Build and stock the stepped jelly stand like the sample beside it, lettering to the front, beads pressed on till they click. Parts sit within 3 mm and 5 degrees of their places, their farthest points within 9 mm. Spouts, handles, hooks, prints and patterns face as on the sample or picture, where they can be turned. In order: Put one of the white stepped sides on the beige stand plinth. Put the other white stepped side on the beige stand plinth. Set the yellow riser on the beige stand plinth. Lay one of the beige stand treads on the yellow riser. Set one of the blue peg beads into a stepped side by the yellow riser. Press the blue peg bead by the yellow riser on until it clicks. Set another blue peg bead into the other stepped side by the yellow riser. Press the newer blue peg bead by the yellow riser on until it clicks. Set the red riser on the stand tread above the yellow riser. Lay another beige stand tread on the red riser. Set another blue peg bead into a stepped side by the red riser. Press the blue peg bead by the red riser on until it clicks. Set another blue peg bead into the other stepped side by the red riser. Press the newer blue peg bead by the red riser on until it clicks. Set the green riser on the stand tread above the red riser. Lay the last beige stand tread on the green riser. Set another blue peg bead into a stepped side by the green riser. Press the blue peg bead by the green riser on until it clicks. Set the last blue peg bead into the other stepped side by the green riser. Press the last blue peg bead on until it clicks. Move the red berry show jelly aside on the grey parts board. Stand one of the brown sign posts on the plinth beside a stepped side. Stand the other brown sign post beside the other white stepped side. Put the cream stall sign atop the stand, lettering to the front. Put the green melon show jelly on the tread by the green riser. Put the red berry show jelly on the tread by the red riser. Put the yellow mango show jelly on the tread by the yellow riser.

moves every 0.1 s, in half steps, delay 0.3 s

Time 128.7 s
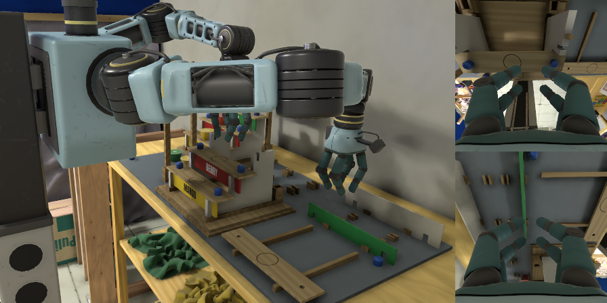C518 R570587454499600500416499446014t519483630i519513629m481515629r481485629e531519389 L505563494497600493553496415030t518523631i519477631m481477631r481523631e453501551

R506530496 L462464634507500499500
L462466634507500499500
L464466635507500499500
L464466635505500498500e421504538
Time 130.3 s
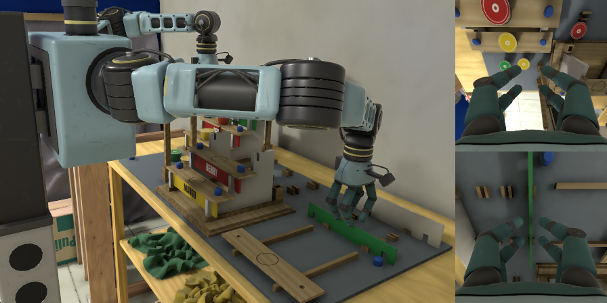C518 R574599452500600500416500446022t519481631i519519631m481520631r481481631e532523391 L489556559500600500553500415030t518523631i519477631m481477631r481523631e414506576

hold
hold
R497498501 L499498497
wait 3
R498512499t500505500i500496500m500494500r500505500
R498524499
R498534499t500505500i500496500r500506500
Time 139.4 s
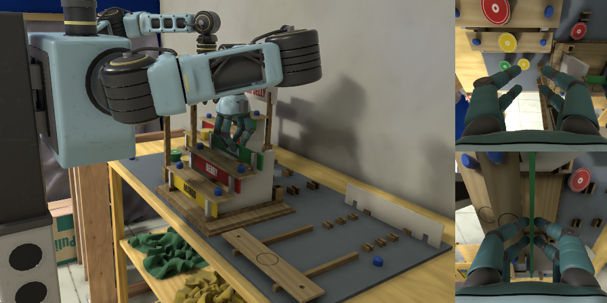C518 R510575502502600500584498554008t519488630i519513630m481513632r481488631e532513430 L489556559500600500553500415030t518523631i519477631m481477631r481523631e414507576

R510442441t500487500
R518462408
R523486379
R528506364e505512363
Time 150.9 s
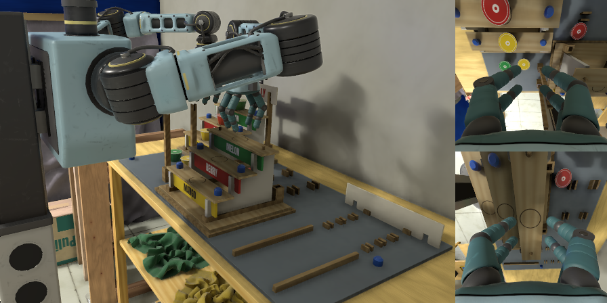C518 R516559502502600501585498553041t519472631i519529631m481529631r481471631e532507426 L489556559500600500553500415030t518523631i519477631m481477631r481523631e414506576

R581542402496508500500e507524407
R581550402496508500500m500502501
R580554404496510498500
R580556404496510498500
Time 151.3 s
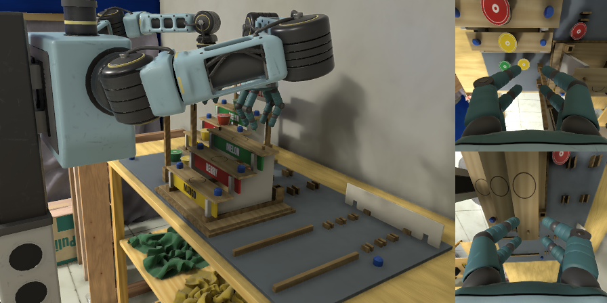C518 R528559488502600500587499549033t519475631i519525630m481525630r481476631e534509410 L489556559500600500553500415030t518523631i519477631m481477631r481523631e414506576

R579556403494510498500
R579556401494510498500
R579556403494510498500
R580554404496510498500
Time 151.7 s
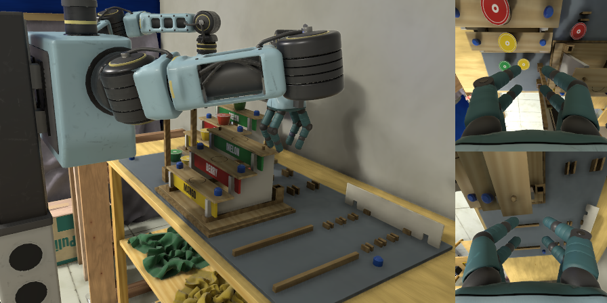C518 R542568472501600498590500544036t519474631i519526631m481526631r481474631e533515395 L489556559500600500553500415030t518523631i519477631m481477631r481523631e414506576

R580554404496510498500e482520451
R580554404496510498500e481514457
R580556404494510498500
R580556406497508497500
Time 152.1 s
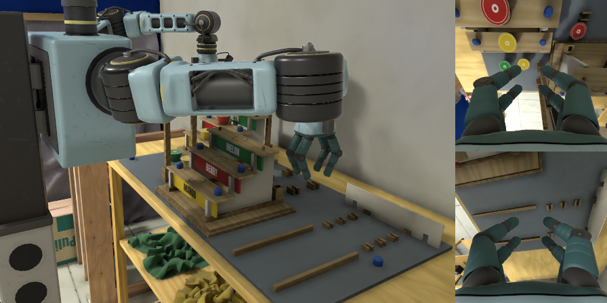C518 R556578455502600496592500539036t519474631i519526631m481526631r481474631e530520384 L489556559500600500553500415030t518523631i519477631m481477631r481523631e414506576

R580558406497508497500
R576562409497508497500
R569566414
R559568428497504497500
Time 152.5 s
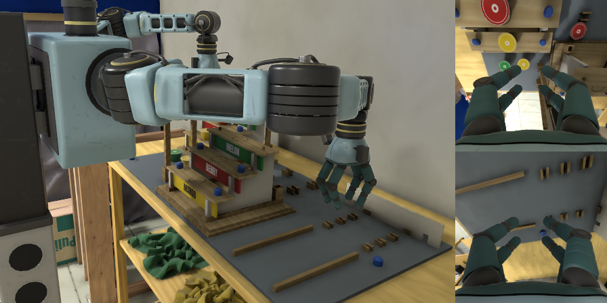C518 R570588439502600494594501534036t519474631i519526631m481526631r481474631e527523378 L489556559500600500553500415030t518523631i519477631m481477631r481523631e414507576

R543560451
R524548473499502497500
R508530491
hold
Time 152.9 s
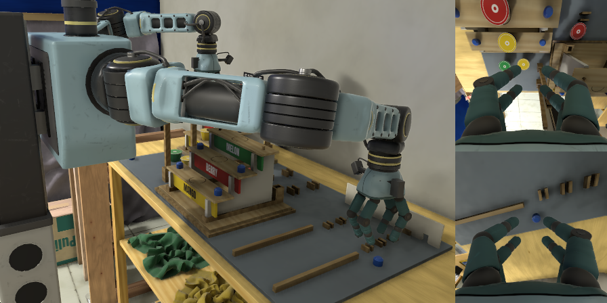C518 R582599425502600492595501531036t519474631i519526631m481526631r481474631e527526378 L489556559500600500553500415030t518523631i519477631m481477631r481523631e414507576

hold
hold
hold
hold
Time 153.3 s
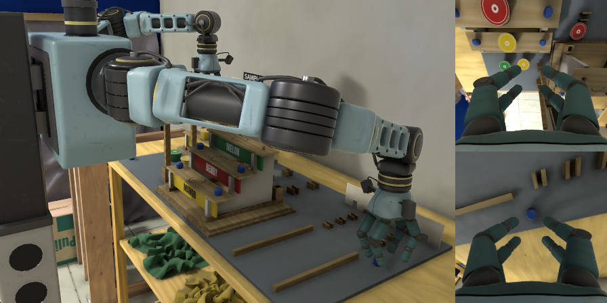C518 R584605422502600492595500530036t519474631i519526631m481526631r481474631e527527379 L489556559500600500553500415030t518523631i519477631m481477631r481523631e414507576

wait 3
R497496503
hold
hold
R497498501
hold
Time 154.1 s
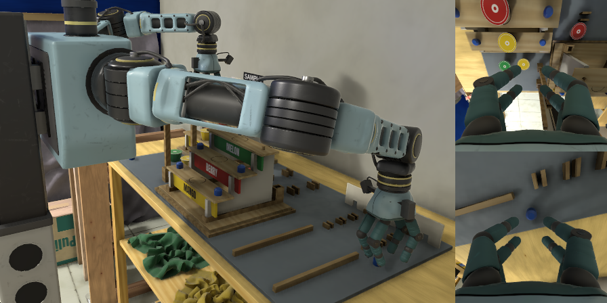C518 R584604423503600492595500530036t519474631i519526631m481526631r481474631e527527379 L489556559500600500553500415030t518523631i519477631m481477631r481523631e414507576

hold
R498508499t500505500i500495500m500494500r500505500
R498520499
R498528499t500505500
R497528501t500505500i500495500m500494500r500505500
R497518501t500505500i500495500m500494500r500505500
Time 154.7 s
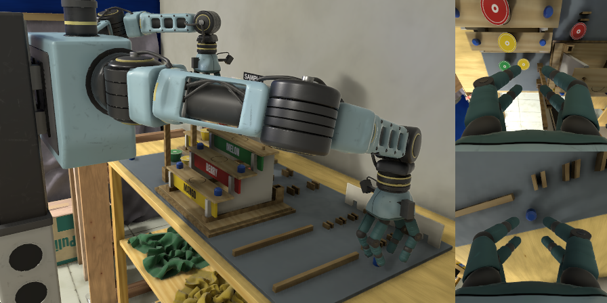C518 R584606423503600492595500530030t519477631i519523631m481523631r481477631e527528379 L489556559500600500553500415030t518523631i519477631m481477631r481523631e414507576

R497508501t500505500i500495500m500494500r500505500
Rt500505500i500495500m500494500r500505500
Rt500505500i500495500m500494500r500505500
Rt499500500i500501500m500494500r500505500
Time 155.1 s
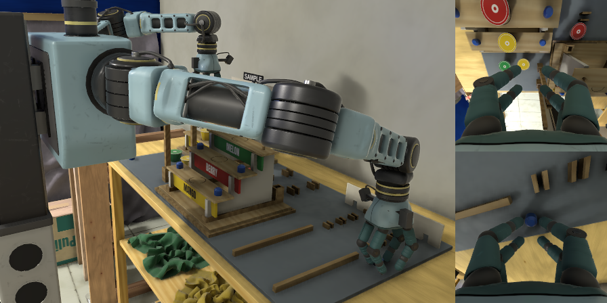C518 R584610423502600492595500530019t519483631i519518631m481517631r481482631e528529380 L489556559500600500553500415030t518523631i519477631m481477631r481523631e414507576

Rt500499500i500501500m500494500r500505500
Rm500494500r500505500
Rm500494500r500505500
Ri500499500r500505500
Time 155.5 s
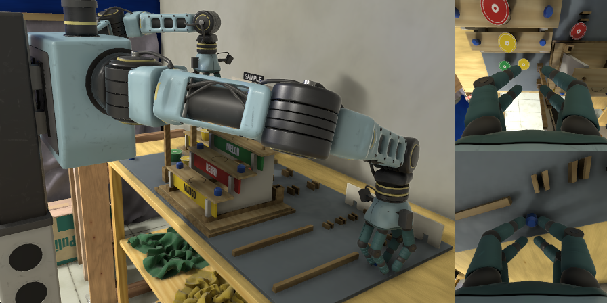C518 R584610423503600492595500530018t518484631i519518631m481510631r481487631e528529380 L489556559500600500553500415030t518523631i519477631m481477631r481523631e414507576

Rr500505500
Rt500501500r500503500
Rt500506498i500492497m500492496r500506497
Rt500510497i500486495m500486493r500512494
Rt500512495i500482493m500482490r500516491
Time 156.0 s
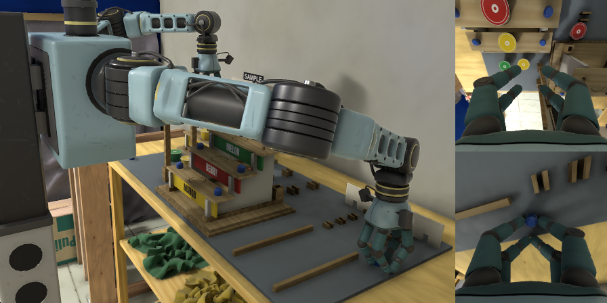C518 R584610423503600492595500530018t519484631i519518631m481506632r481492631e528529380 L489556559500600500553500415030t518523631i519477631m481477631r481523631e414507576

hold
R498496499
R496484500t500510496
R491468507
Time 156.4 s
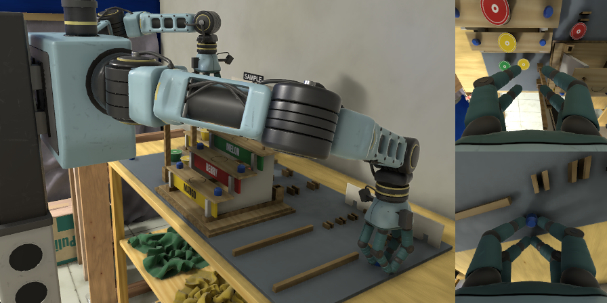C518 R584610423503600492595500530014t519486631i519516631m481504631r481493631e528529380 L489556559500600500553500415030t518523631i519477631m481477631r481523631e414507576

R475446522500498500500
R458428541500496500500
R439420561500492500500e499472497 Le504500500
R428418576500490500500
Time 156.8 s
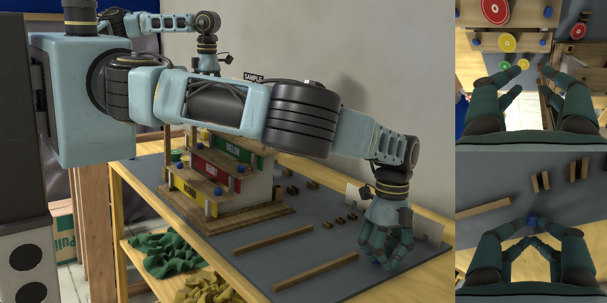C518 R584607424503600492595500530013t519486630i519516631m481504631r481493631e527528379 L489556559500600500553500415030t518523631i519477631m481477631r481523631e414507576

R419422583499490502500
R415424586499488502500
R415426587499488502500
R415428587499486502500
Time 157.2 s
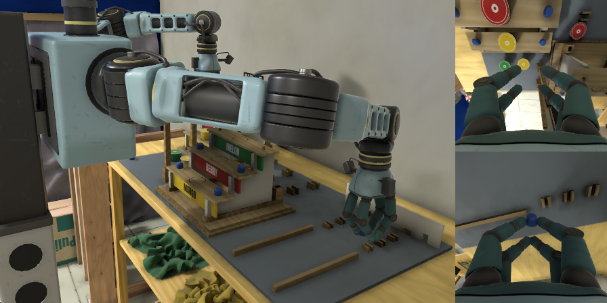C518 R574594434504600492594499534013t519486630i519516631m481504631r481493631e527523378 L489556559500600500553500415030t518523631i519477631m481477631r481523631e414506576

R414430589499486502500
R412430588499486502500
R412430588500486500500e520464561
R412430588502488501500
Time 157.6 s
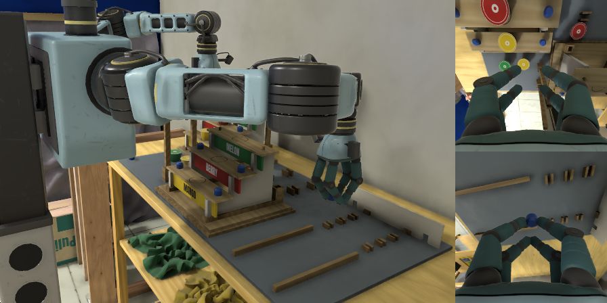C518 R560581449504600492591500541013t519486630i519516631m481504631r481493631e529520383 L489556559500600500553500415030t518523631i519477631m481477631r481523631e414506576

R412432588502488501500
R412438588501490503500
R419450583499490502500
R428468571
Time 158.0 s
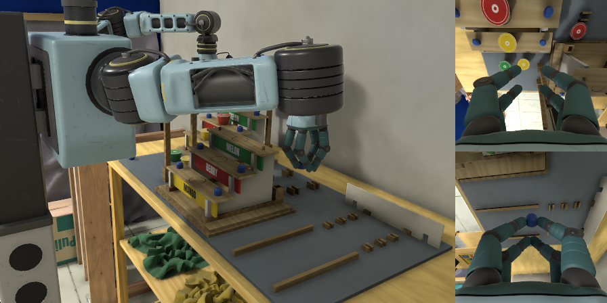C518 R545569464505600492588499548013t519486630i519516631m481504631r481493631e532514394 L489556559500600500553500415030t518523631i519477631m481477631r481523631e414506576

R450492550
R468512530502498501500
hold
R495510502502498501500
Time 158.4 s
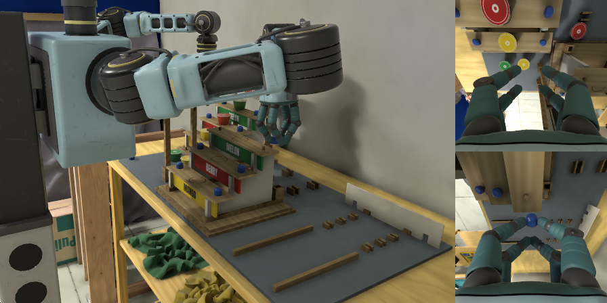C518 R532562478505600492585500553013t519486630i519516631m481504631r481493631e534510406 L489556559500600500553500415030t518523631i519477631m481477631r481523631e414506576

hold
hold
hold
hold
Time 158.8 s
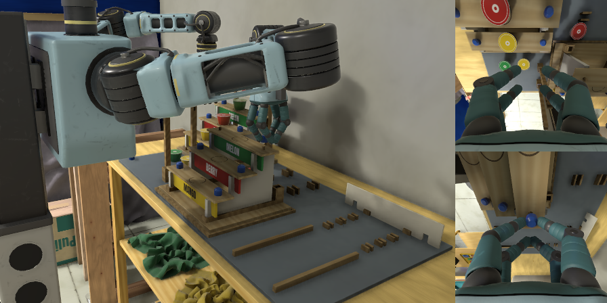C518 R530564480505600492585500553013t519486630i519516631m481504631r481493631e534511408 L489556559500600500553500415030t518523631i519477631m481477631r481523631e414506576

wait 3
R499500497
hold
hold
R497502497
R495506496501500498500
R495510496502500496500
R497512497e500498496
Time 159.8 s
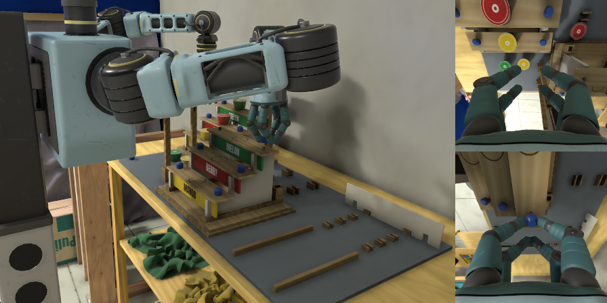C518 R530564480505600493584500554013t519486630i519516631m481504631r481493631e534511408 L489556559500600500553500415030t518523631i519477631m481477631r481523631e414506576

R499512497
R499510497
R499512497
R499510497
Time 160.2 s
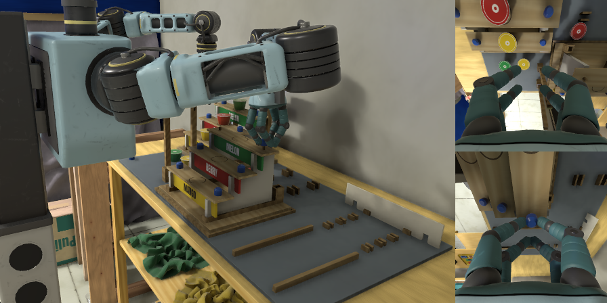C518 R530566480506600493584498554013t519486630i519516631m481504631r481493631e534511407 L489556559500600500553500415030t518523631i519477631m481477631r481523631e414506576

R499510497
hold
hold
Rt500509497m500484492r500514493
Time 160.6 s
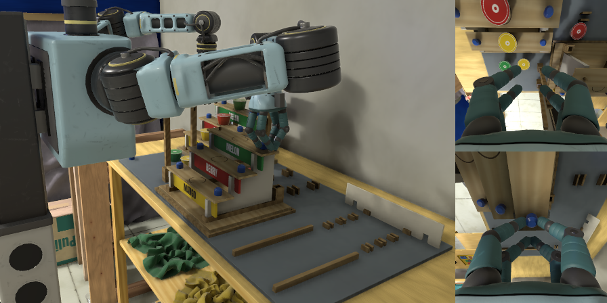C518 R530568480506600493584498554013t519486630i519516631m481504631r481493631e534511407 L489556559500600500553500415030t518523631i519477631m481477631r481523631e414506576

Rt500504499i500492498m500492497r500507497
R501498498t500499500i500501500m500501500r500499500
Rt500498500i500503500m500502500r500498500
R501494498t500496500i500504500m500504500r500496500
R501482498t500493500i500506500m500513500r500490500
R499468497m500513500r500490500
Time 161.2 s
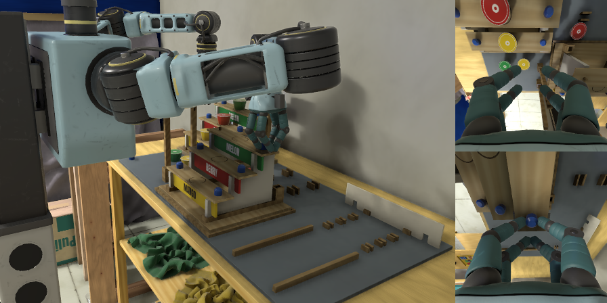C518 R530568480506600493584498553017t519485631i519518631m481506631r481492631e534511407 L489556559500600500553500415030t518523631i519477631m481477631r481523631e414506576

R499470497t500498500i500501500
Rt500501500i500497500
R498494499i500497500r500498500
hold
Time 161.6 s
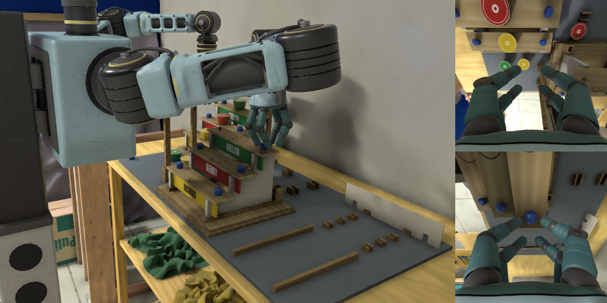C518 R530564479506600493584498554028t519479631i519523631m481517631r481483631e534510407 L489556559500600500553500415030t518523631i519477631m481477631r481523631e414506576

hold
R498498499t500504500i500495500m500494500r500505500
R500496500
Rt500504500i500495500
Rt500504500i500495500m500494500r500505500
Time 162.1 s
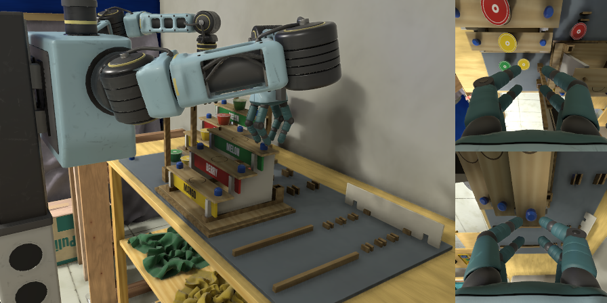C518 R530564480506600493584498554022t519481631i519519631m481519631r481481631e534510407 L489556559500600500553500415030t518523631i519477631m481477631r481523631e414506576

Rt500504500i500495500m500494500r500505500
R498500499t500504500i500495500m500494500r500505500
Rt500504500i500495500m500494500r500505500
Rt500504500i500495500m500494500r500505500
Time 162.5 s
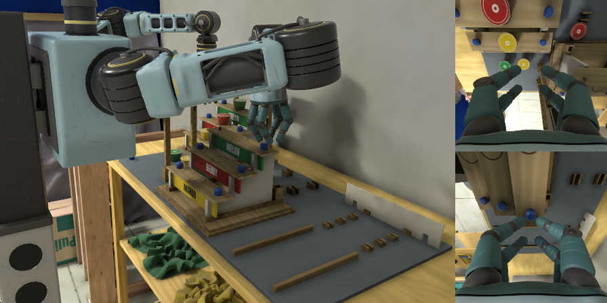C518 R530563480506600493584498554011t519486631i519513631m481512632r481487631e534510407 L489556559500600500553500415030t518523631i519477631m481477631r481523631e414506576

R498502499t500504500i500495500r500505500
R498504499t500504500i500495500r500504500
R496506498t500504500m500498499r500504500
R497510497t500502499i500496498m500494497r500505498
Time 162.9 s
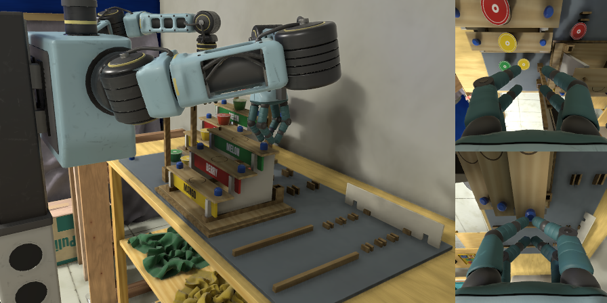C518 R530563480506600493584498554001t519491631i519508631m481506632r481492631e534510407 L489556559500600500553500415030t518523631i519477631m481477631r481523631e414506576

R499512497t500510495i500483491m500482490r500518491
R499516497t500505497i500490495m500489495r500511495
R499522497m500488495
R499528497500500500500i500491496
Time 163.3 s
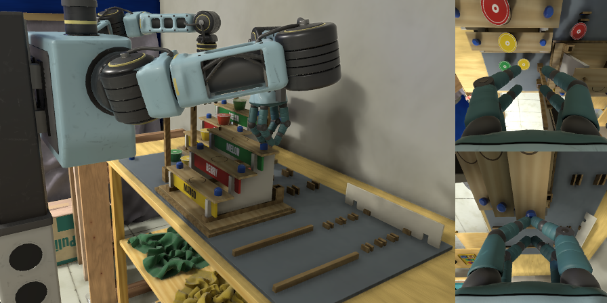C518 R530565480506600493584498554000t519493631i519506631m481505632r481494632e534510407 L489556559500600500553500415030t518523631i519477631m481477631r481523631e414506576

R500528496
R502526496
R502508496
R502494496
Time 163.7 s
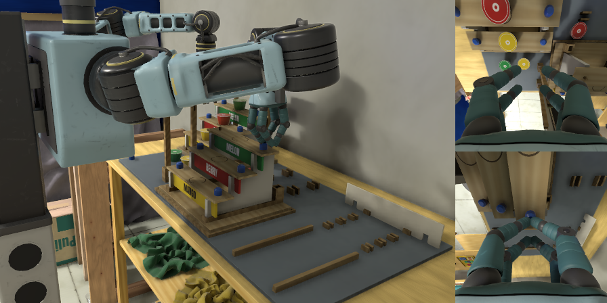C518 R530565480506600495585497553000t519493630i519506630m481505632r481494632e534511407 L488556559500600500553500415030t518523631i519477631m481477631r481523631e414506576

R500490496
hold
hold
R496496498t500506498i500490496r500511495
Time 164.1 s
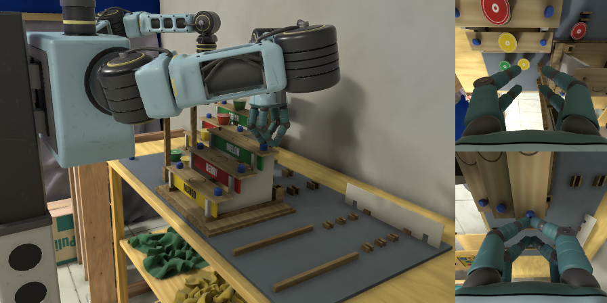C518 R530565480506600494585498553000t519493630i519505630m481505632r481494632e534511407 L489557559500600500553500415030t518523631i519477631m481477631r481523631e415507576

Rt500507498i500489495m500488494r500513494
L498500499t500503500i500497500m500497500r500503500
Rt500502499i500496497m500495496r500506496 L488508502500502500500
R499496497t500491500i500509500m500508499r500493499 L472516505500506500500
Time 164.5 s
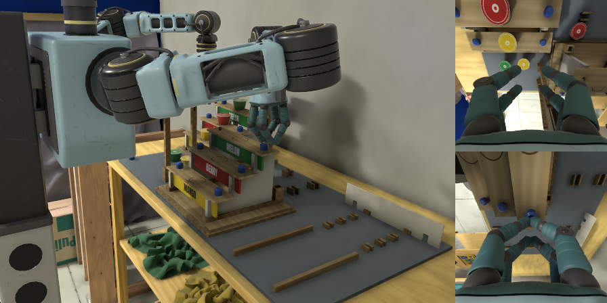C518 R530564480506600494584498554000t519493630i519505631m481505632r481494632e534511407 L489556559500600500553500415030t518523631i519477631m481477631r481523631e414506576

R495490496t500485500i500517500m500517499r500484499 L444530513499512502500
R492480492502500501500t500485501i500517501m500517500r500484500 L420544518499518502500
R483470484507500505500 L400556525501526503500
R475464476509500510500t500496500m500506500 L389564526500532504500
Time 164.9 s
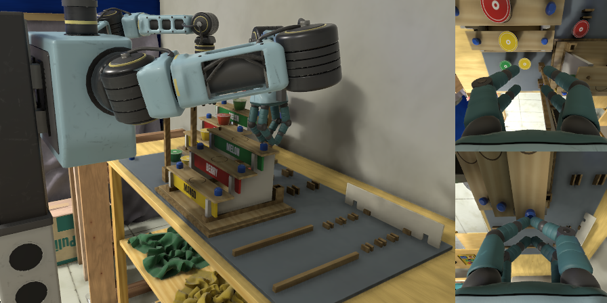C518 R530564480506600494584498553008t519487631i519510631m481511631r481489631e534510407 L485559560500600500551500414036t518526631i519474631m481474631r481526631e410508577

R474466474510500511500 L384568526499538506500
R479474478 L384568526499540506500
R487484486505500504500 L384568526499542506500
L383568528499544506500
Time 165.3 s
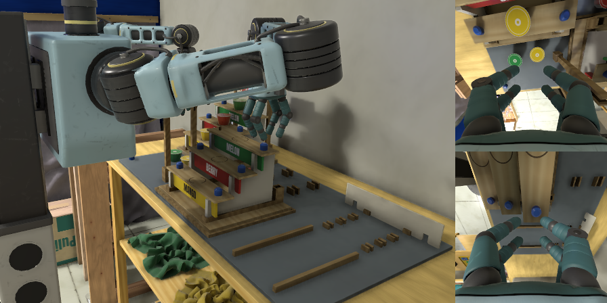C518 R527558477502600498584499553029t519477631i519522631m481523631r481478631e533510402 L467569565499600500535501406036t518526631i519474631m481474631r481526631e393516579

L383570528499544506500
R498500499 L385570529499544506500
L386572527499542506500e402542438
L390574527499538506500e410538435
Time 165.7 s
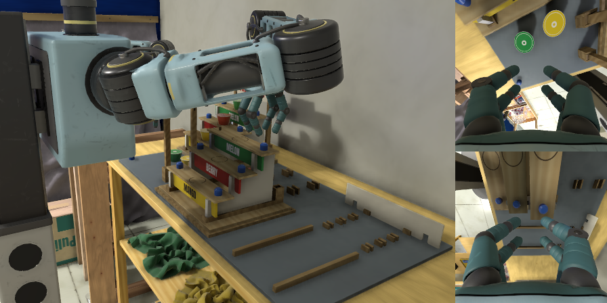C518 R525556475500600500584500553029t519477631i519523631m481523631r481477631e533510399 L448581570496600501510501400036t518526631i519474631m481474631r481526631e373525573

Re499494502 L401576523499532506500e426532440
L413576519499526506500e444520448
L441566512500518504500e467512466
L465552507501510503500e486506483
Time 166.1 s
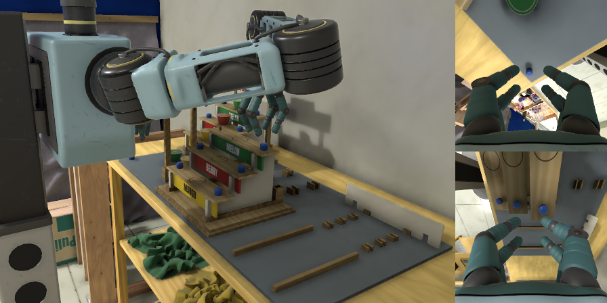C518 R525556475500600500585500553029t519477631i519523631m481523631r481477631e533510400 L429594575493600501487500401036t518526631i519474631m481474631r481526631e357532562

L486530503e497500497
hold
hold
hold
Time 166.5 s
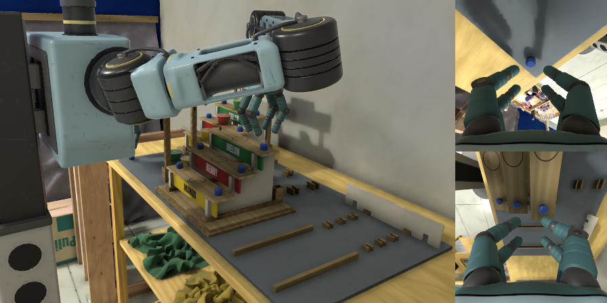C518 R525556476500600500585500553029t519477631i519523631m481523631r481477631e533509400 L421604577492600502479500402036t518526631i519474631m481474631r481526631e353533558

hold
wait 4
L502498496
hold
hold
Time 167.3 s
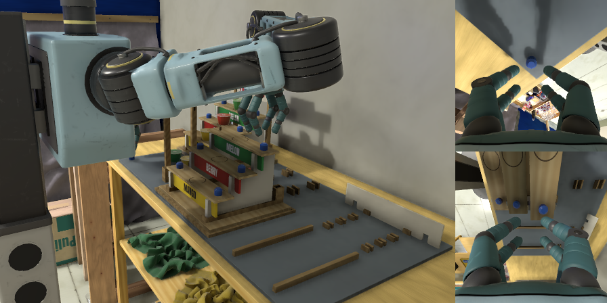C518 R525556476500600500584500553029t519477631i519523631m481523631r481477631e533509400 L421604577492600502479500402036t518526631i519474631m481474631r481526631e353533558

hold
L499510497t500496500i500505500m500506500r500494500
L499520497
L499528497t500496500i500505500
L499526497t500496500i500505500m500506500r500494500
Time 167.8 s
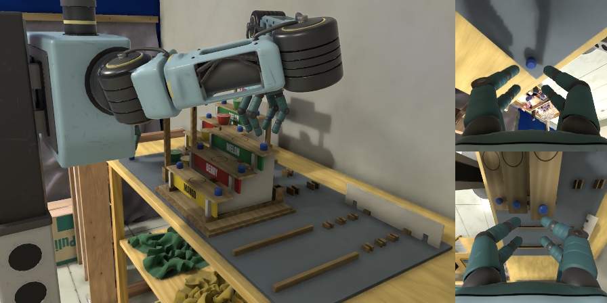C518 R525556476500600500585500553029t519477631i519523631m481523631r481477631e533509400 L421604577492600502479500402036t518526631i519474631m481474631r481526631e353533558

L499518497t500496500i500505500m500506500r500495500
Lt500496500i500505500m500506500r500495500
Lt500496500i500505500m500506500r500494500
Lt500496500i500505500m500506500r500495500
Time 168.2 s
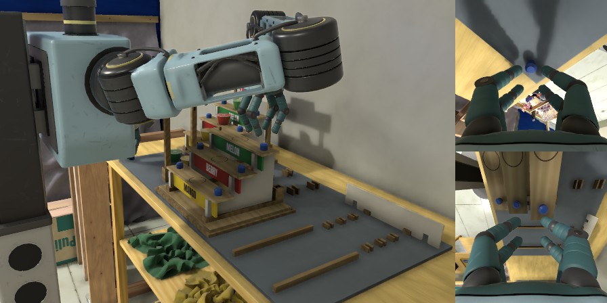C518 R525556476500600500585500553029t519477631i519523631m481523631r481477631e533509400 L421609576491600502479500402025t518521631i519480631m481481631r481519631e354532559

Lt500496500i500505500m500506500r500495500
Lt500501500i500501500m500506500r500494500
Lm500506500r500494500
Li500500499m500506500r500494500
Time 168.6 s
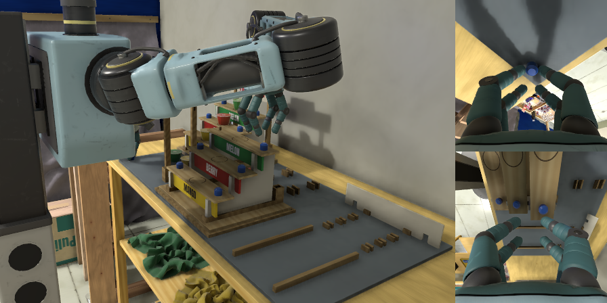C518 R525556476500600500584500553029t519477631i519523631m481523631r481477631e533509400 L421610576492600502479500402017t518517631i519484632m481488631r481513631e354532559

Lt500499500i500502499m500503500
Lt500495499i500509497m500506497r500494497
Lt500491497i500515495m500511493r500489494
L498496499t500489496i500518493m500515491r500485492
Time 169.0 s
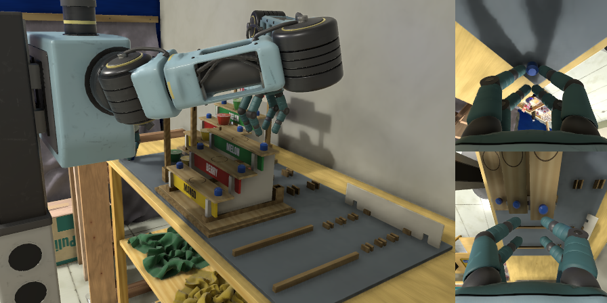C518 R525556476500600500585500553029t519477631i519523631m481523631r481477631e533509400 L421609576492600502479500402018t518519631i519485631m481493632r481508632e354532559

L498484499t500489496r500486492
L501464498t500489496
L504430495m500514493
L508402492500502500500r500486493e493510491
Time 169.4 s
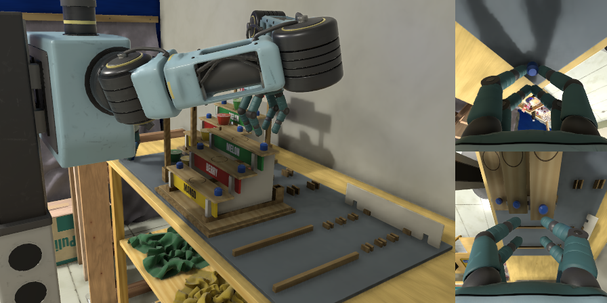C518 R525556476500600500584500553029t519477631i519523631m481523631r481477631e533509400 L421609576492600502479500402014t518517631i519487631m481495630r481506631e354532559

L517380486e502508501
L529370478e518502519
L544370469499502502500e537490540
L557376459499504502500
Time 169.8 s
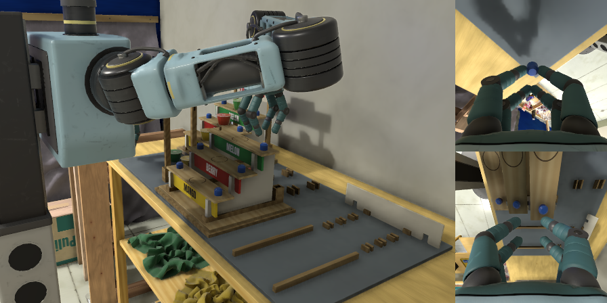C518 R525556476500600500585500553029t519477631i519523631m481523631r481477631e533509400 L422597576492600502478500402014t518517631i519487631m481495630r481506630e352533557

L573388451
L586402441
L598420433500502500500
L605432428500504500500
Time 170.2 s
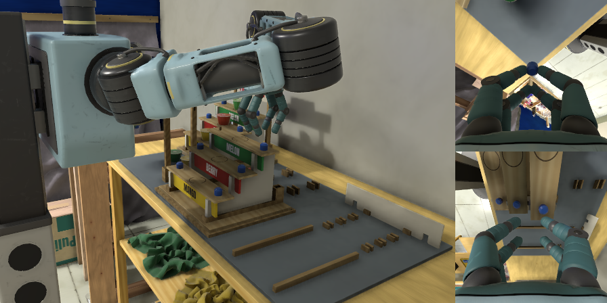C518 R525556476500600500585500553029t519477631i519523631m481523631r481477631e533509400 L430576571492600502477500403014t518517631i519487631m481495630r481506630e360530565

L609440423498504499500
L612444422498504499500
L612446422e639426516
L612446422498504499500e639428501
